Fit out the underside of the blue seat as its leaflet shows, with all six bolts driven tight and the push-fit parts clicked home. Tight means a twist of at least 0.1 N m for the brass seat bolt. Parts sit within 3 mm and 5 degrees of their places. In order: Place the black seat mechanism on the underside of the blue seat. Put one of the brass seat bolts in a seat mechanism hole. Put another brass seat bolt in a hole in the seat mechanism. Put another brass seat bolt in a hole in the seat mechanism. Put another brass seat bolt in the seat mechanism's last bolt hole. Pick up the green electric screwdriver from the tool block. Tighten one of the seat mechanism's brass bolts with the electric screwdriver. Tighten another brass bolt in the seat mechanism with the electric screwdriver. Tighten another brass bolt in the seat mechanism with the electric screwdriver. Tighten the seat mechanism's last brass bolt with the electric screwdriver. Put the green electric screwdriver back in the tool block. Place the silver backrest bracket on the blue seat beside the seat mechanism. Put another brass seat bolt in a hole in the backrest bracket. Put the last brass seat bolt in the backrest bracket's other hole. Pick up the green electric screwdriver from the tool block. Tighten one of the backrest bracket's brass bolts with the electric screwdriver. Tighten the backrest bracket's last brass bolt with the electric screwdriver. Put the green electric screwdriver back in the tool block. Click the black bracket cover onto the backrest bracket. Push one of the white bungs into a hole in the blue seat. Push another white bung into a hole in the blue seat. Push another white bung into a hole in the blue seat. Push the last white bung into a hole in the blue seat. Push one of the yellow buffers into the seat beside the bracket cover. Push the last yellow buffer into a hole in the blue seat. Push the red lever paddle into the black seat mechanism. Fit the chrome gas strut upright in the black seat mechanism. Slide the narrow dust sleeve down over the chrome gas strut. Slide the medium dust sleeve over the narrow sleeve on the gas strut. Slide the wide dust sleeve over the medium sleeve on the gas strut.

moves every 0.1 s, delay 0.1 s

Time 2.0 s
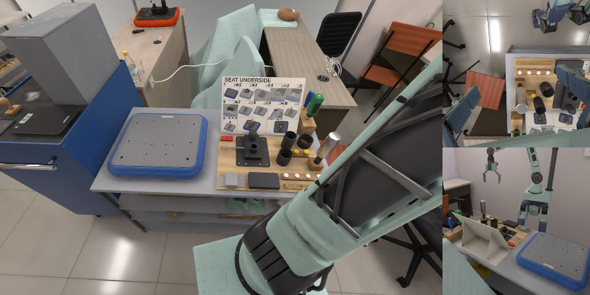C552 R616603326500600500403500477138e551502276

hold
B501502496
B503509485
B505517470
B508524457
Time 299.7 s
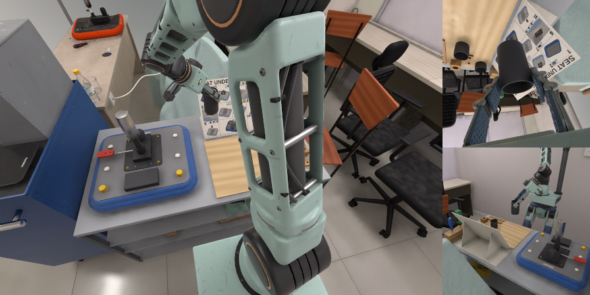C552 R484603391537577552418500558056e508507296

R448489488500493501500
R448489487500494501500
R448489488500493500500
R447490488500493500500
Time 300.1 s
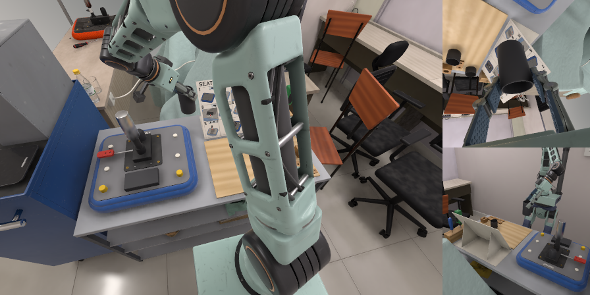C552 R462598386531577555413500549056e501509296

R449490488500493500500
R447489487500493500500
R448490488501493500500
R448490488500493501500
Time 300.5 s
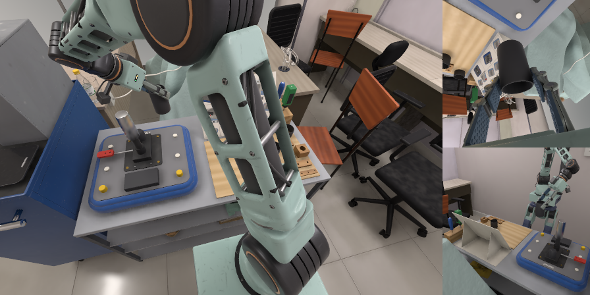C552 R439594380526577558408500540056e492513297

R449491488500493501500e479514506
R451492489500494500500
R456494490501494500500
R464497492501495501500
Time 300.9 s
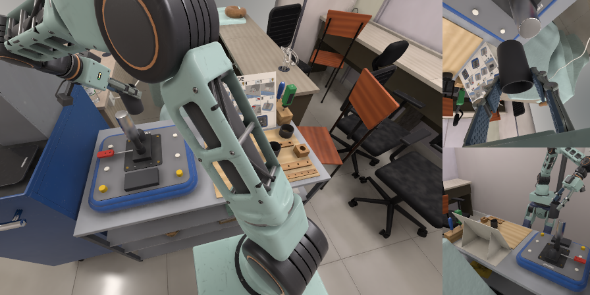C552 R417590375520578560405500532056e481520299

R476499494501497501500
R488500498500498500500
R497500500500499500500
R500500500
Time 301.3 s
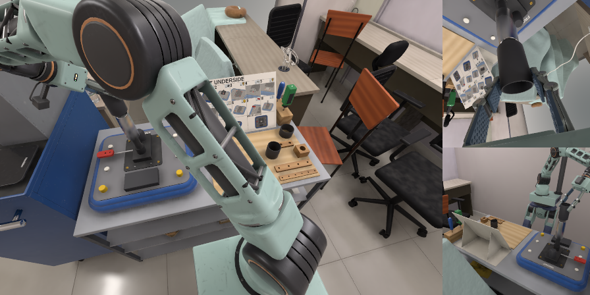C552 R409590373518577561404500528056e478523299

hold
R500502500
R501509500
R501517501
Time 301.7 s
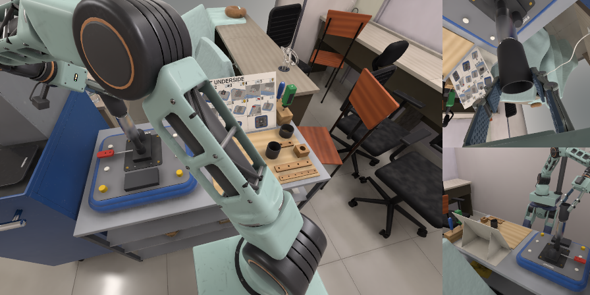C552 R408590373517577561404500527056e478523299

R500520501
R500521500
R500524500
R500527500
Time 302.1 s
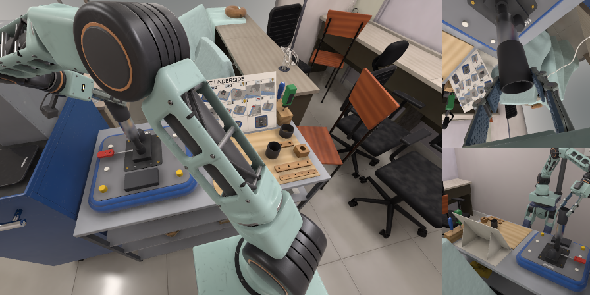C552 R409599373517577561404500528056e476525300

R500531500
R500532500
R500533500e495509507
R500533500e495510508
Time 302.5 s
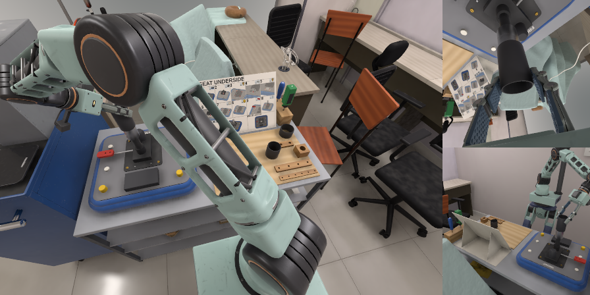C552 R409613373518577561404500528056e473528302

R501533500
R500533499
R500533500
R500533500
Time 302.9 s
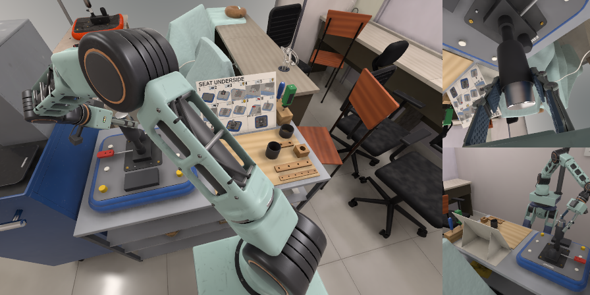C552 R409627373518577561404500528056e470534305

R500532500
R500532499
R500530499
R500525500
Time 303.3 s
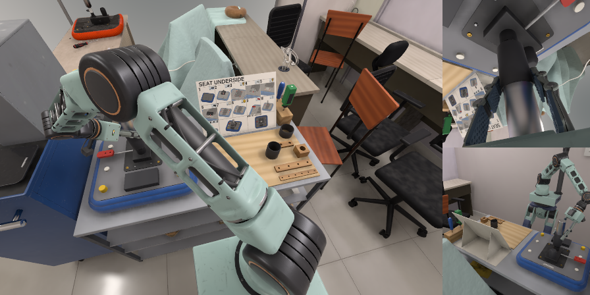C552 R409642373518577561404500528056e465540306

R500519500
R500512500
R500505500
hold
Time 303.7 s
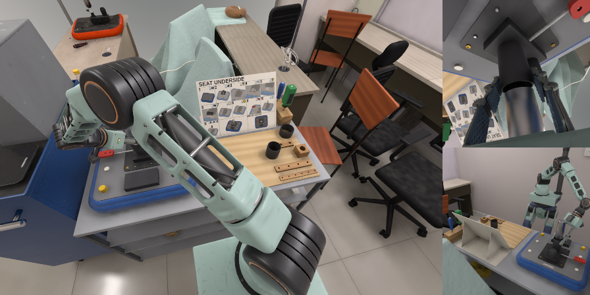C552 R409649373518577561404500528056e464543307

hold
R500501499500500500519
hold
hold
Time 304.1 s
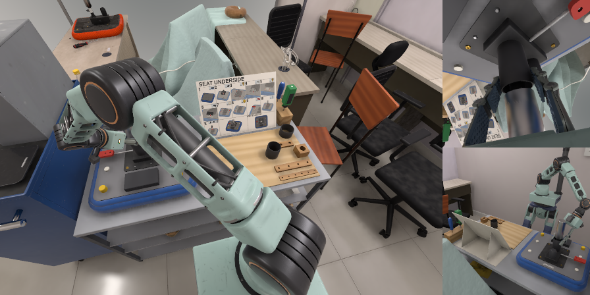C552 R409649373518577561404500528063e464543306

hold
hold
hold
R498493495
R496482486e505489495
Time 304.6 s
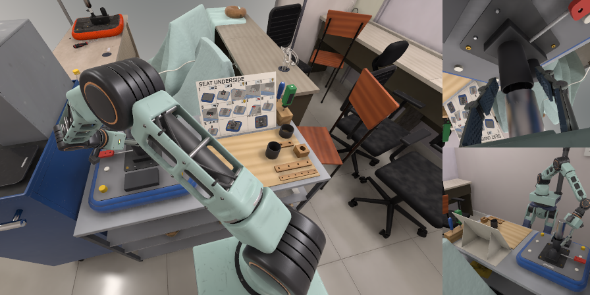C552 R409649373518577561404500528075e464542306

R499474476
R508471470
R521477468
R537489471
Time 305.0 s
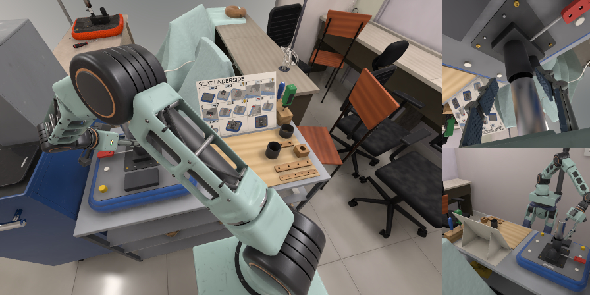C552 R411638362517577562404499527075e469531300

R548500476500501500503
R551505478499502499500
R552507479499506499500
R552508480499511499500
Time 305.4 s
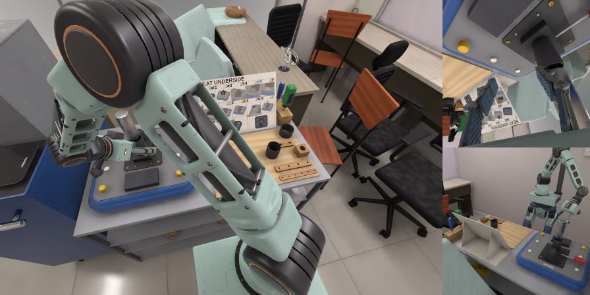C552 R430638351518577561404499529078e478519294

R553509480499514499500e513490496
R552508481500514499500e511492498
R554509483500514499503
R554509486499514499500
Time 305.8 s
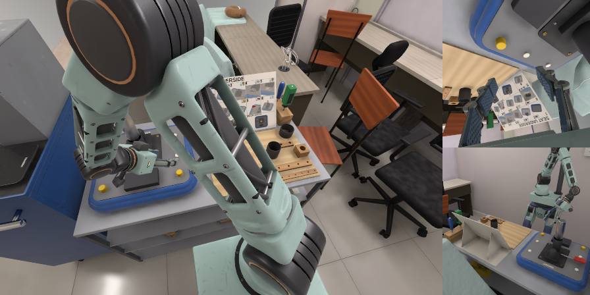C552 R453641343529577557411499546078e484515291

R555510490499515499504
R555510494500515500500
R555510498500514500500
R554509502499513499500
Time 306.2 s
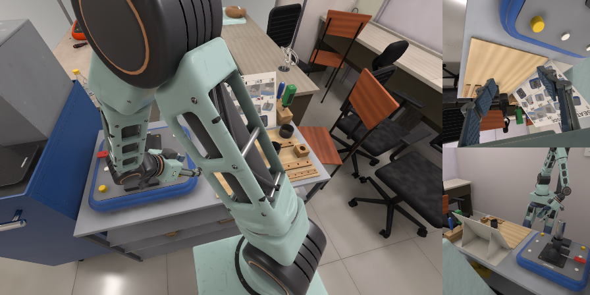C552 R475645339539577551421499562083e487513291

R554510507499514499500
R554510511500514499500
R553510515500514500500
R552509519500514500500
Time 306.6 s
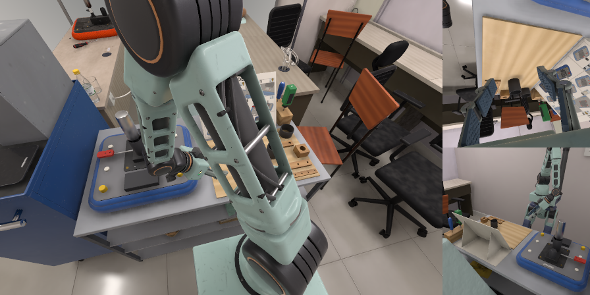C552 R501649342550577540437500578083e492513298

R550509523500514500500e514507524
R548509527500513499500
R546508529500513500500
R544507531500513500500
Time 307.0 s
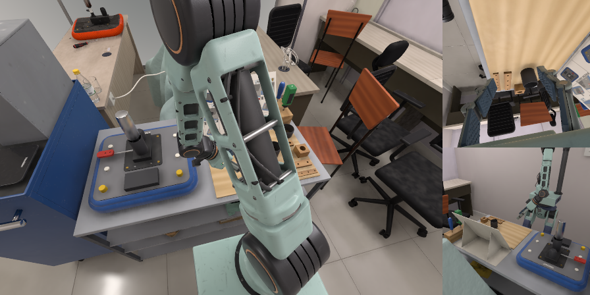C552 R522653353557577529455500589083e498517309

R543508532500513500500
R544509534500513499500
R544509534501510500500
R543509533501506500500e520516525
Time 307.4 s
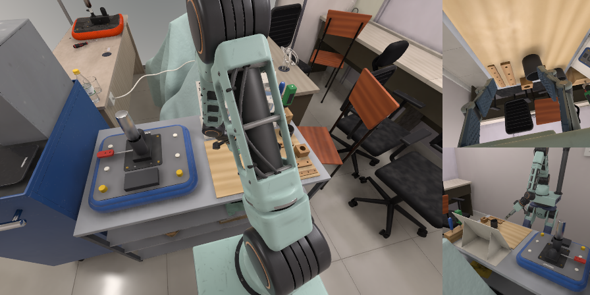C552 R541657367562577516473501596083e505524321

R541510533e521516523
R538511531501500500500
R532510526
R523510519
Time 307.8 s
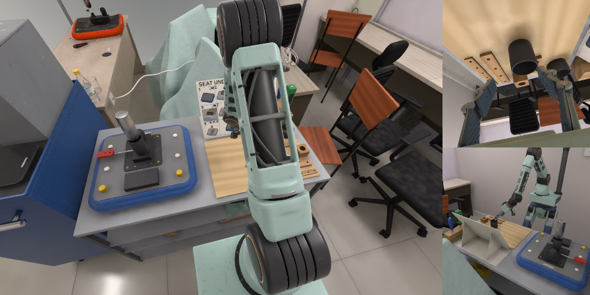C552 R559662381562577513478501598083e513532330

R513508512
hold
R500500501
hold
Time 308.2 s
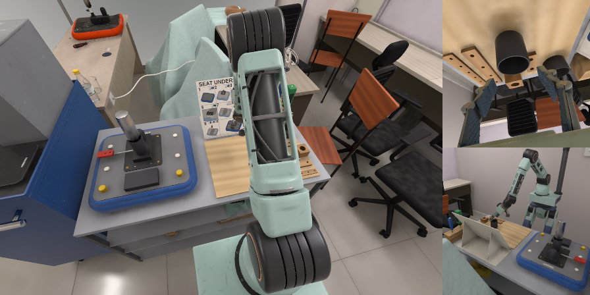C552 R564665385562577514477500597083e515534332

hold
R500509500
R500518500
R499521501
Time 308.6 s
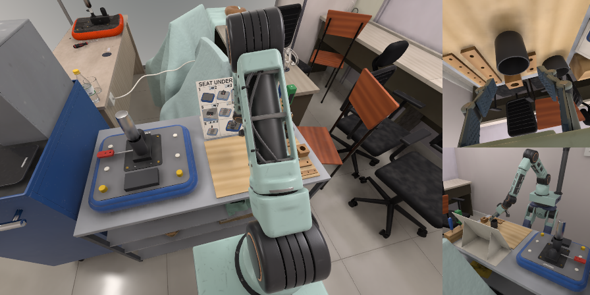C552 R564667385562577515477500597083e513537334

R499520500
R500516499
R500510500
R500505500
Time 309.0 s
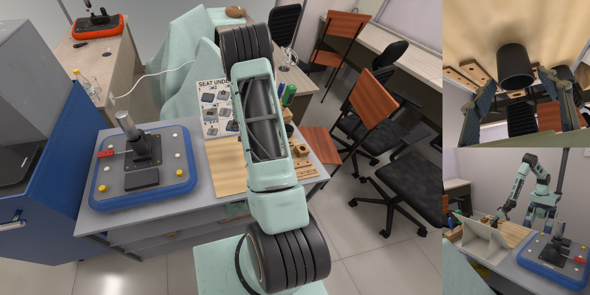C552 R564675385562577514477500597083e511542337

hold
hold
R499500500500500500472
hold
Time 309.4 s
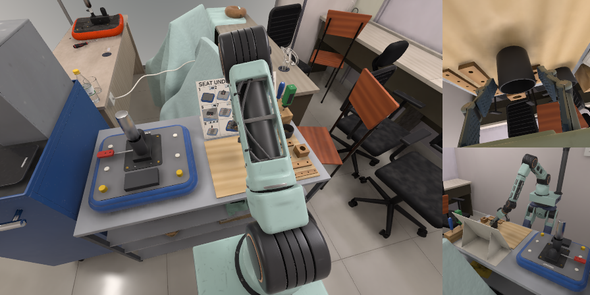C552 R564676385562577515477500597080e511543337

hold
hold
hold
hold
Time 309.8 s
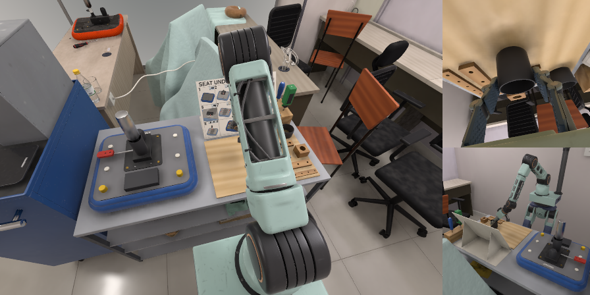C552 R563676385562577515477500597064e511543337

R500499500
R500495500
R500489500
R501483500e509486493
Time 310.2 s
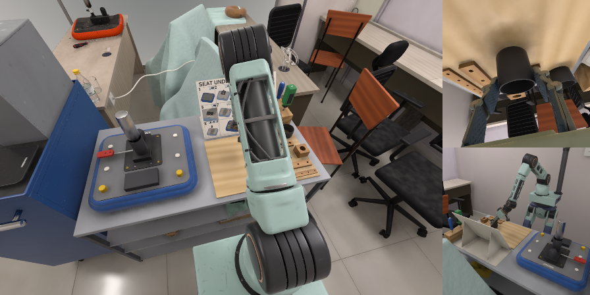C552 R563673385562577515477500597064e511541336

R501479500
R501480500
R499484500
R500491500
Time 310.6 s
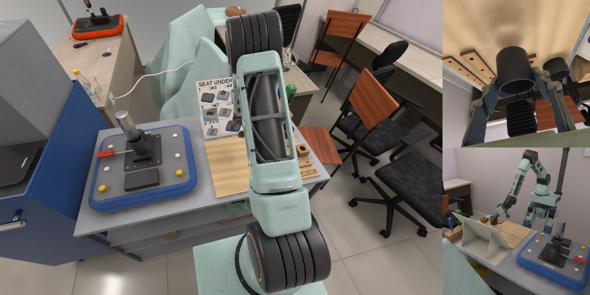C552 R563665385562577515477500597064e515534332

hold
hold
hold
R498485500500497500500
R495469500500495500500
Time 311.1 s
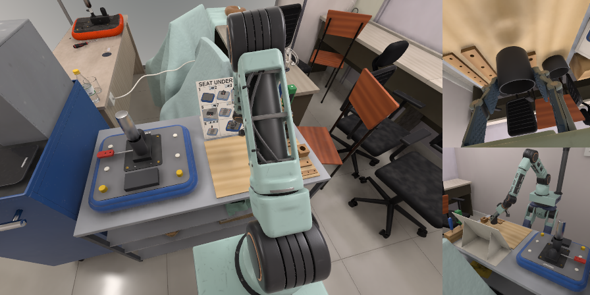C552 R563664385562577515477500597064e515532331

R488456499500493500500
R481452499500492500500
R472453498500491500500
R466458497499491499500
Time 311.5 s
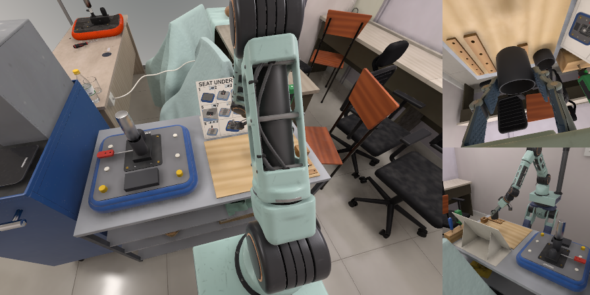C552 R557645385560577523465499594064e515518316

R460462497499491499500
R456466497499491500500
R454470497500491500500
R452473497500491500500
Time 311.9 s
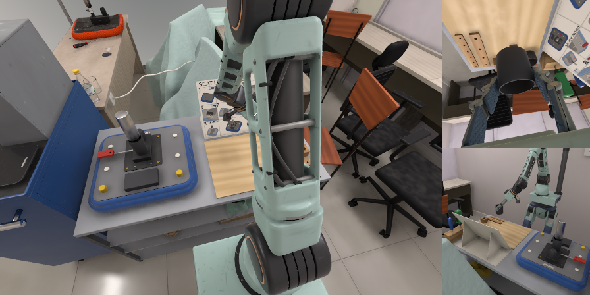C552 R539629383556577530452500588064e514509303

R450476497500491500500e497492482
R449478497500491500500e497494486
R449480497500491500500
R447482496500491500500
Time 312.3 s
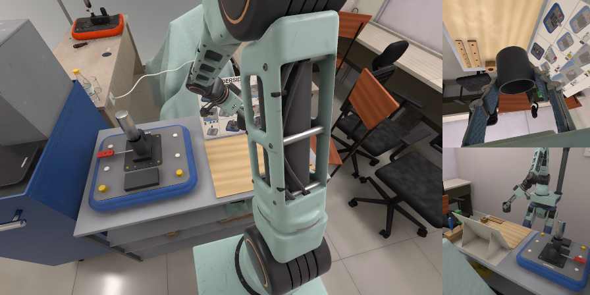C552 R518619382551577538440500580064e512506296

R446484496500491500500
R446485496500490500500
R446486497500490500500
R446487496500491500500
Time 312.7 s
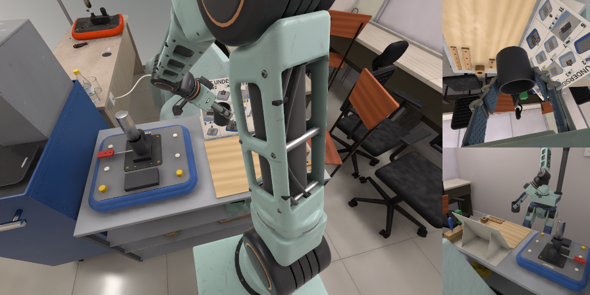C552 R494611380546577545430500571064e507506293

R446488496500491500500
R446488496500490500500
R445489496500490501500
R446489497500491501500
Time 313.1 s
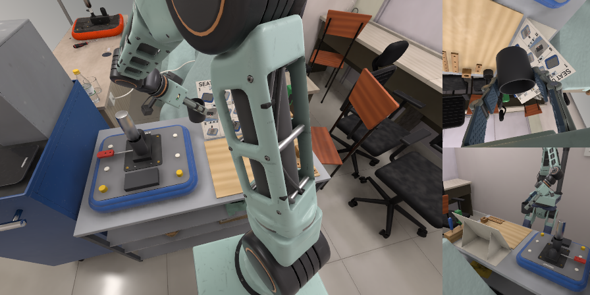C552 R471606378539577551420500561064e501508294

R445488496500491500500
R446489496500490500500
R444489496500490500500
R445489496500490500500e482512507
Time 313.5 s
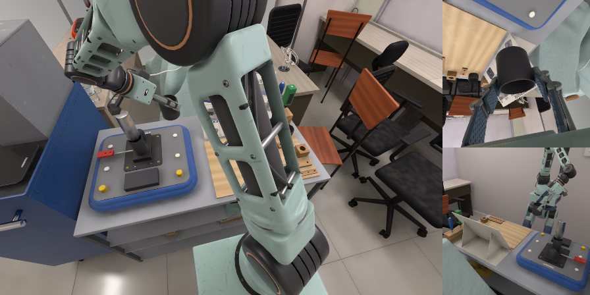C552 R447601376531577555413501549064e493512296

R445489496501490501500e481514507
R447490496501491501500e479514505
R448490496501491501500e477515504
R452493497500491500500
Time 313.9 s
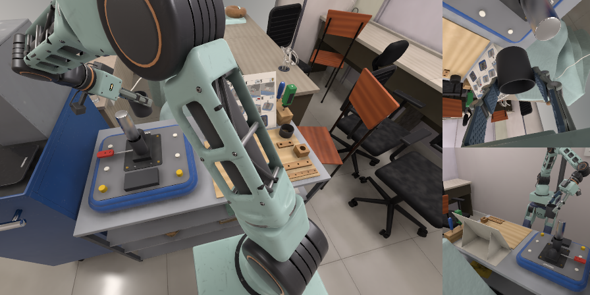C552 R423596374523577559407500536064e483519299

R463496497500493500500
R474499498501495501500
R487500499
hold
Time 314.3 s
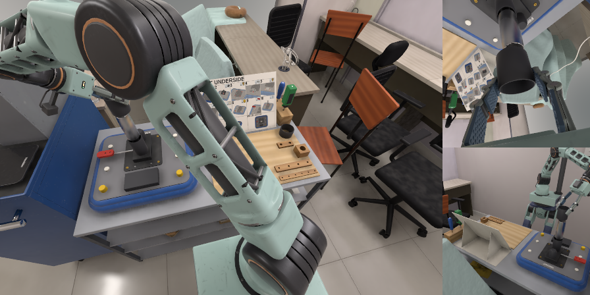C552 R409595373518577561404500528064e477524299

hold
hold
R501512501
R501524502
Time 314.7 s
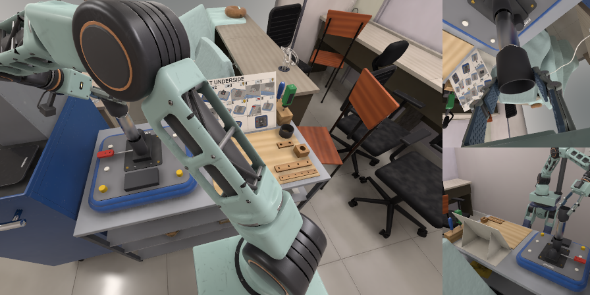C552 R408595373517577561404500528064e477524300

R501532502
R500534500
R500535499
R500533500
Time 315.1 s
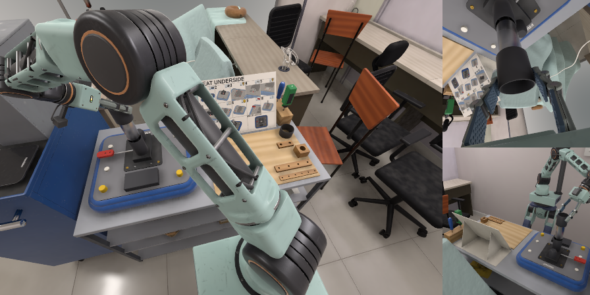C552 R409609374518577562404500528064e474527301

R500534500
R500534499e494511508
R500530499
R500526500
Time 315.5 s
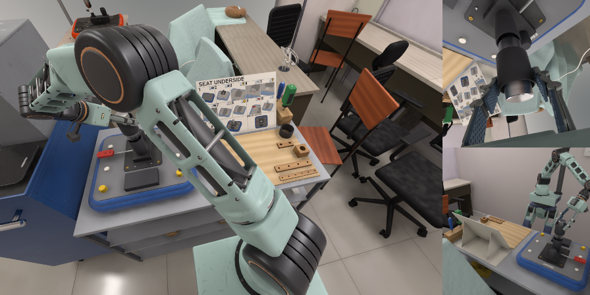C552 R409624373518577561404500528064e471532304

R500520500
R500513500
R500509500
R500508500
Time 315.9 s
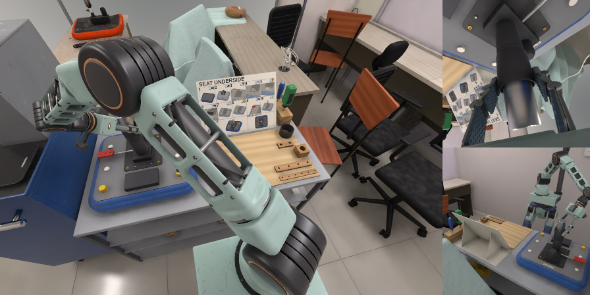C552 R409632373518577561404500528064e469535305

R500505500
hold
hold
R500512499
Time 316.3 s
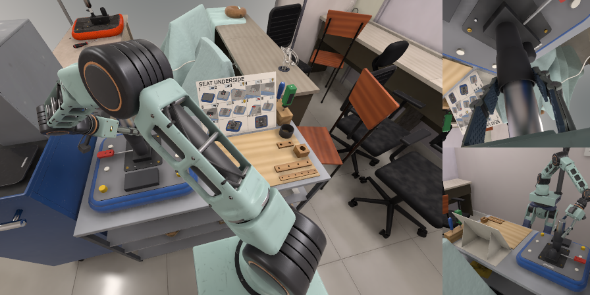C552 R409634373517577561404500528064e468535305

R499524499
R499532499
R499531499
R500528500
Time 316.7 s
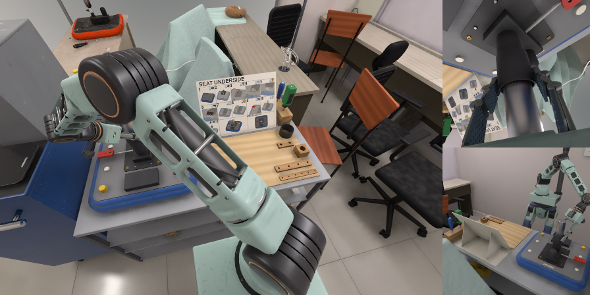C552 R409644373518577561404500528064e464541306

R500524500
R500518500
R500512500
hold
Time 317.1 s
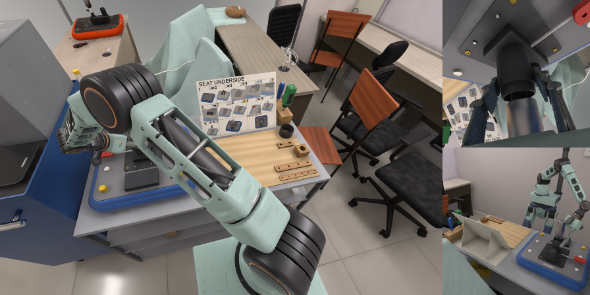C552 R409654373518577561404500528064e462546307

R500502500
hold
hold
R500500500
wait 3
R500500500500500500519
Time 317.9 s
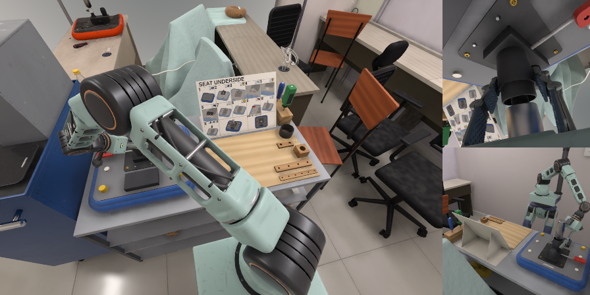C552 R409654373518577561404500528064e462546307

hold
hold
hold
hold
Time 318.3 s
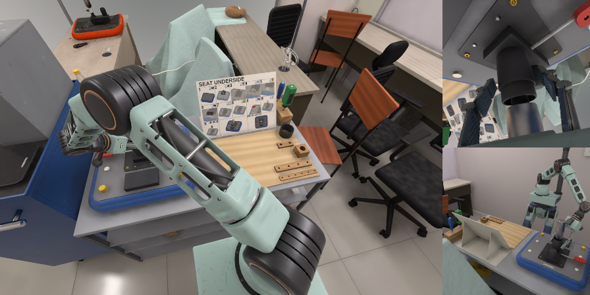C552 R409654373518577561404500528083e462546307

hold
R500495499
R499483496
R498468493
R498455491
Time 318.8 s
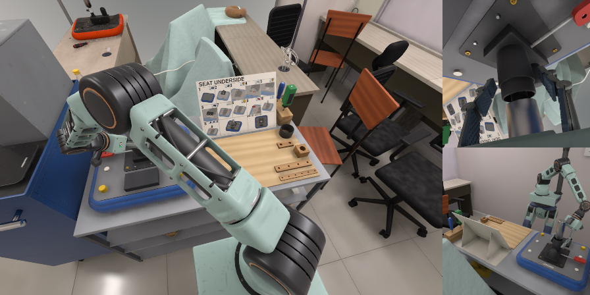C552 R409649372517577562404500528083e464541305

R498450490
R498447489
R499448489
R501447490e517478492
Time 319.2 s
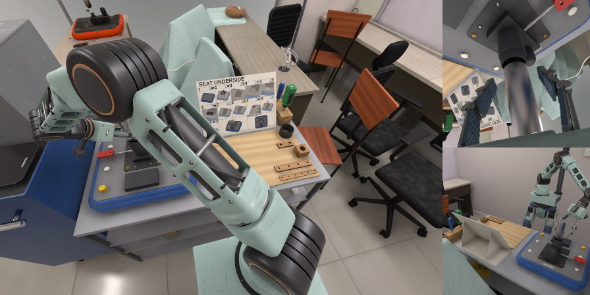C552 R408628368517577562404499527083e470530300

R504446491499500500503
R508448493
R515454495500501499500
R529473502
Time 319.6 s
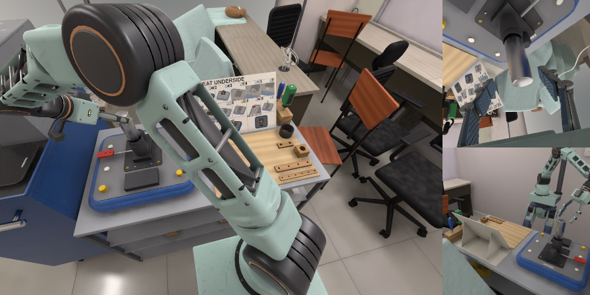C552 R410605364516577561404499527086e479520296

R540493510
R547508514
R548516515500502500500
R548519516500505500500
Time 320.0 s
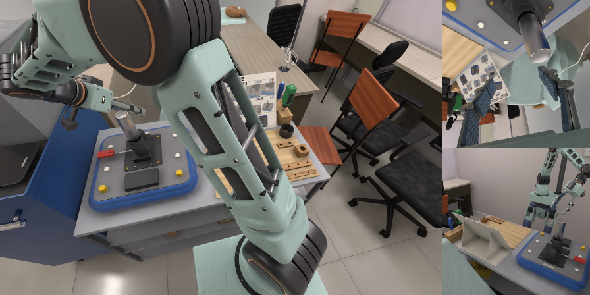C552 R427603368518577561404500528086e490512293

R548519516500508500503
R548519515500509500503
R549520515499510499500
R548519516499510499500
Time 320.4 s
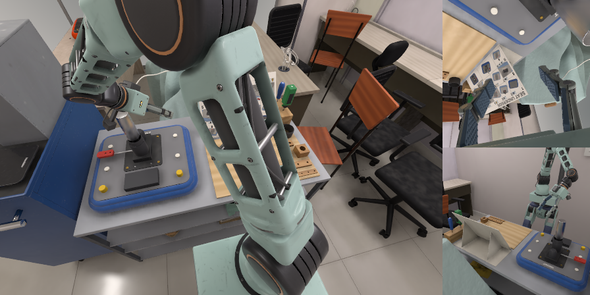C552 R449611375524577559408499538089e495511295

R547519516500509500500e510501510
R548519515500509500500
R548519515500509500500
R547519515500509500500
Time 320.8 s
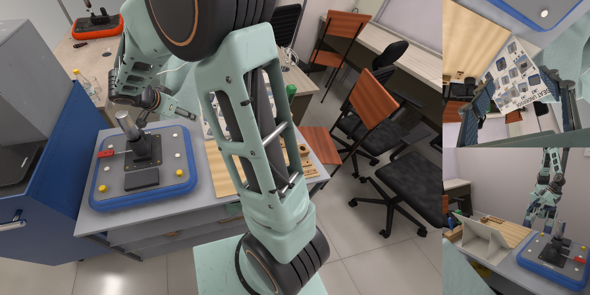C552 R469619382532577555414500551089e499511299

R548519515500509500500
R549519516500509500500
R547519515500509500500
R547519515500509499500
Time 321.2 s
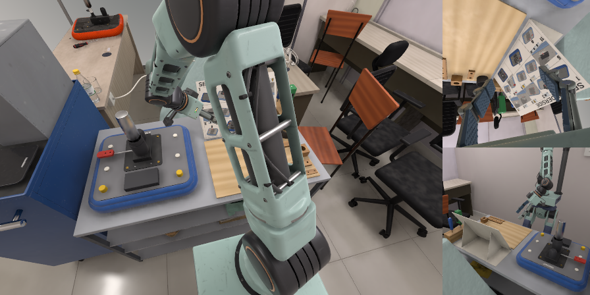C552 R490628389539577550422500562089e502513304

R548519515500509499500
R548519516500509500500
R547518516500509500500e510511520
R549519516500509500500e511513522
